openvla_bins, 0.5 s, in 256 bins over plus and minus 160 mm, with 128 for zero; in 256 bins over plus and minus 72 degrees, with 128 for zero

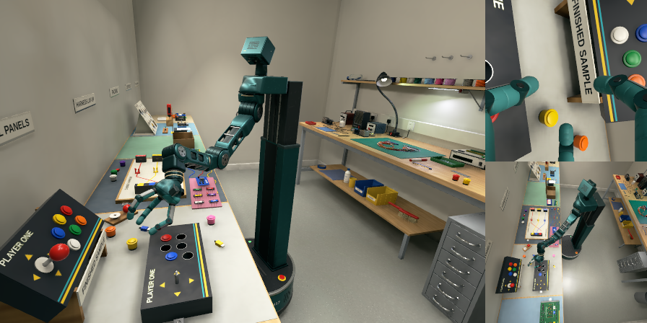R -305 183 765, -56 74 -37, -83 -52 20, 71, tips 0 -43 152, 38 22 153, -38 22 152. Base. Camera 553, 4 -94 -33

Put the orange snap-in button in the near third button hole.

57 117 174 123 133 134 122 128 128 128 128 128 128 128 128 128 128 128 128
